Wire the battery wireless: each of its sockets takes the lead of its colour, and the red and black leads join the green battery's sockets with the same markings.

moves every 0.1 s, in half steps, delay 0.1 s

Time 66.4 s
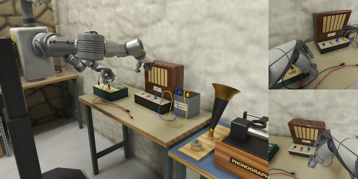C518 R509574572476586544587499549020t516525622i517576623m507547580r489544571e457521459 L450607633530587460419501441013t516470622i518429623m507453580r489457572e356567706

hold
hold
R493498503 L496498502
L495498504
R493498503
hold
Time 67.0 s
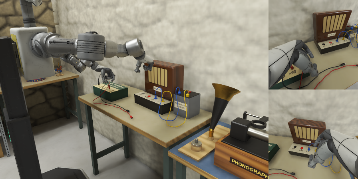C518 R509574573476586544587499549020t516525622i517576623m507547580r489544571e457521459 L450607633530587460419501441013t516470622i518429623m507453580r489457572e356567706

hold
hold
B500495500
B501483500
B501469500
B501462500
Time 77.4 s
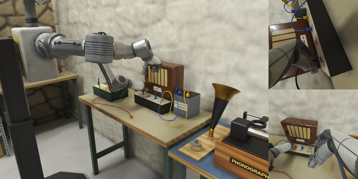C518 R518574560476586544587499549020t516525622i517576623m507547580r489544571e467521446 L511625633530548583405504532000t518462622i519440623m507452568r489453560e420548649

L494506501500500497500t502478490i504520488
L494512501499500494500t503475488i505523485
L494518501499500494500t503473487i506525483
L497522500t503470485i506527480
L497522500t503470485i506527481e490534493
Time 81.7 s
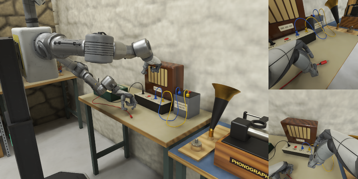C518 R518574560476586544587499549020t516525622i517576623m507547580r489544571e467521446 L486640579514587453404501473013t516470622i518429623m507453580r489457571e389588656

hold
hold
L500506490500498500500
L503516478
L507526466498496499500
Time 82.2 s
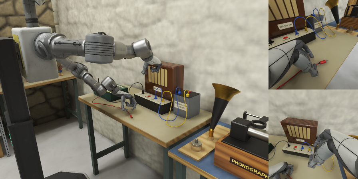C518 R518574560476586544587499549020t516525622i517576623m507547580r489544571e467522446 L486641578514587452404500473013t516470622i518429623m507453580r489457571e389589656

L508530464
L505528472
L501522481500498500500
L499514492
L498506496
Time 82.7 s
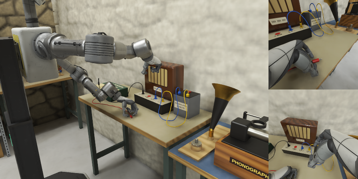C518 R518574559476586544587499549020t516525622i517576623m507547580r489544571e467522446 L488648570515587452404500471013t516470622i518429623m507453580r489457571e390594646

Lt500500501
L499504502t500499500i500502500
Lt500496500i500505499m500500498r500500498
Lt500493499i501507498m500500496r500500497
L497504500t500491498i501508497r500500497
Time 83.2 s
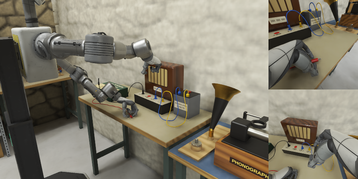C518 R518574560476586544587499549020t516525622i517576623m507547580r489544571e467522446 L488649570515586452404500471009t517468621i518432622m507453578r489457570e390594645

Lt501483495i503515493m500500497r500500497
Lt502476491i504521489m500500497r500500497
Lt502478491m500500497r500500497
Lt502477491i504520489m500500497r500499497
L499494502t502477490i504521488m500500497r500499497e508494503
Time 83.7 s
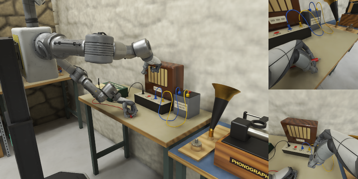C518 R518574560476586544587499549020t516525622i517576623m507547580r489544571e467522446 L488649570515587452404500470000t518460620i520438620m507453573r489456565e390594645

L496488502t502477490m500500497r500499497e507490507
L492472504t502479491i504520489m500500497e506488516
L487458508t501484494i503515493m500499497r500499498e503486524
L486458510t500490496i502510496r500499498e503486524
L484466509t500491496i500508496m500499498e501488520
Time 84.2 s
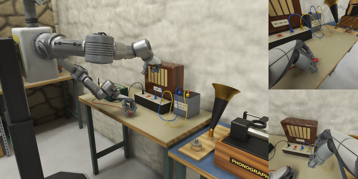C518 R518574560476586544587499549020t516525622i517576623m507547580r489544571e467522446 L486643571515586452405500470000t518460621i521439622m507452568r489455561e390593648

L490480508t501491496m500499499r499498499e502492511
Lt500491496i501508496e502496504
L498498499t501489497i502510496m500500501r500499500
Lt501489497
Lt501489496
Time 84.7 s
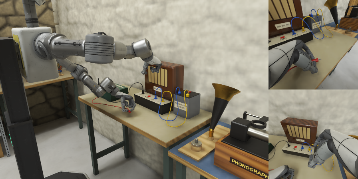C518 R518574560476586544587499549020t516525622i517576623m507547580r489544571e467522446 L485640572515587452404500470000t518461622i519438622m507451567r489453560e390591651

Lt501488496i502511495
L499494502504502498500t501488496
L501486506511506495500t501488496
L510476514522512493500t501488495i501512494
L520470527536518491500t501488495
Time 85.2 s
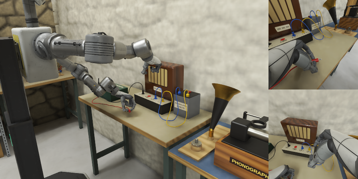C518 R518574560476586544587499549020t516525622i517576623m507547580r489544571e467522446 L486638573515590458403505475000t518460622i520438623m507451568r489453560e392588652

L533466540547522489500t501487494i502513493e557430520
L538466551552526488500t501488495i502512494e559420520
L541466556555528487500t501487495i502513494e555420516
L541468556556528486500t501488496i502512495e546424510
L541468556555528485500t501488495e543430505
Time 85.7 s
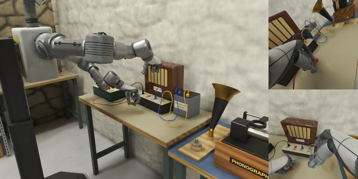C518 R519574560476586544587499549020t516525622i517576623m507547580r489544571e467522446 L495632585520598493402520500000t518460622i519438623m507451568r489453560e403574656

L541468556555528485500t501488495i502512494e538434505
L541472556555526485500t501488495e533438501
L540472558556526486500t501488495
L540472558556528486500t501488495
L539474556556528486500t501488495
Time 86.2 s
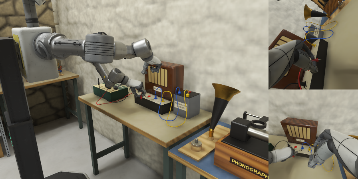C518 R518574560476586544587499549020t516525622i517576623m507547580r489544571e467521446 L508623603538585537410523538000t518460622i519439623m507451568r489453560e413555658

L538476558555528485500t501488496e516462499
L538478558554526486500t501488496e515464496
L533488550548526487500t501488495e512478494
L525504537542522488500t501488495e509496487
L516514526533516491500t501486494i503513493
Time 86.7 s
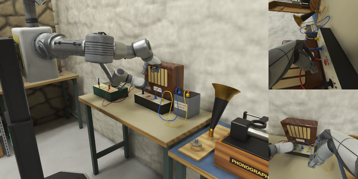C518 R518574560476586544587499549020t516525622i517576623m507547580r489544571e467521446 L519619617557557559424510565000t518460622i519439623m507451568r489453560e416547657

L508518513521510495500t501488495i502512494
L502512504t501488495
L497506500t501488496
L497498500500500500500t501488496
Lt501488495
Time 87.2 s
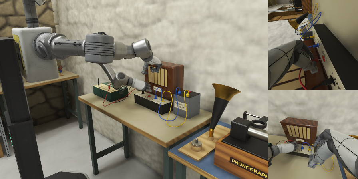C518 R518574560476586544587499549020t516525622i517576623m507547580r489544571e467521446 L520622619561550561428505569000t518461622i519439623m507451568r489453560e416550656

Lt501488495
Lt501488495
Lt501488495
Lt501488496
Lt501488496
Lt501488495
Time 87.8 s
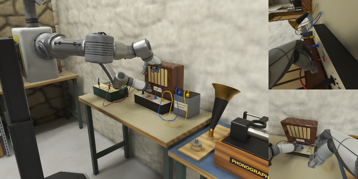C518 R518574560476586544587499549020t516525622i517576623m507547580r489544571e467521446 L521622619561550561428505569000t518461622i519439623m507451568r489453560e416549656

Lt501488495
Lt501488495
L497498500t501488495
L497502500t501488495
L498506499t501488496
L498510499t500488496
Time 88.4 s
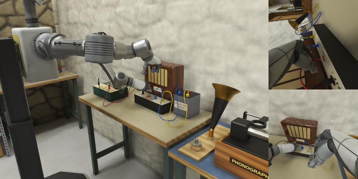C518 R518574560476586544587499549020t516525622i517576623m507547580r489544571e467521446 L521622619561550561428505569000t518461622i519439623m507451568r489453560e416550655

L498512499t500488495
L497510500t501488495
L497506500t500488495
Lt500488496
Lt501487495i503513493
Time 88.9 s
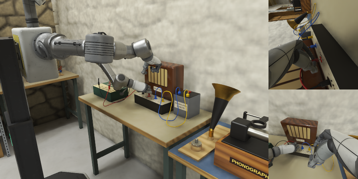C518 R518574560476586544587499549020t516525622i517576623m507547580r489544571e467521446 L521625619561550561428505569000t518461622i519439623m507451568r489453560e416552654

Lt501484493i503516491
Lt502481492i504518489
Lt502478490i502520487
Lt503476488i502522485
Lt503473486i505524484
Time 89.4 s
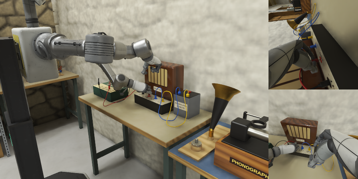C518 R518574560476586544587499549020t516525622i517576623m507547580r489544571e467522446 L521625619561550561428505569000t518461622i519439622m507451568r489453560e416552654

Lt503474487i505523485
Lt502479491i504519489m500500499
Lt501482493i503516491
Lt502479491i504518489
L497504500500500497500t503474487i505523485m500500501
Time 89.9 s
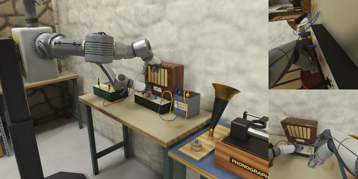C518 R518574560476586544587499549020t516525622i517576623m507547580r489544571e467521446 L521625619561550561428505569000t518461622i519439623m507451567r489453560e416552654

L496510499501500496500t503472486i505524483
L496518499501500496500t503474487i505523485
L497520500t503471485i506525482
L497522500t504471485i506526482
L497524500t503470485
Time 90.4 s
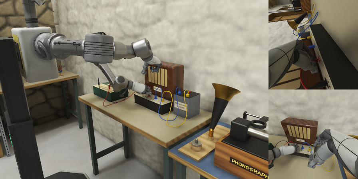C518 R518574560476586544587499549020t516525622i517576623m507547580r489544571e467521446 L521627619563548561428506569000t518461622i519440622m507451568r489453560e415555653

L497520500t503471485
L497518500t504471485
L497516500t504471485
L497512500t504471485e503502492
L497508500t504471485
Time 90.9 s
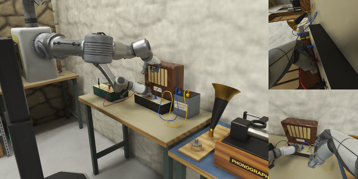C518 R518574560476586544587499549020t516525622i517576623m507547580r489544571e467522446 L521628619563548562428506569000t518461622i519440622m507451568r489453560e415556653

L496504499t504471485
Lt504470485
Lt504471485
Lt504471485
Lt504471485
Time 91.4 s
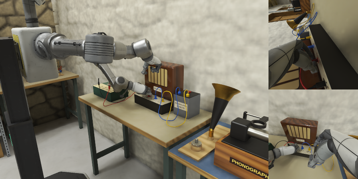C518 R518574560476586544587499549020t516525622i517576623m507547580r489544571e467522446 L521628619562548561428506569000t518461622i519440622m507451568r489453560e415555653

Lt503473487i505523485
L497502500t501487495i502511494
L497498500t500501500i500501500
L496496499i500499500
L494496498t500501500
L491496496i500499500
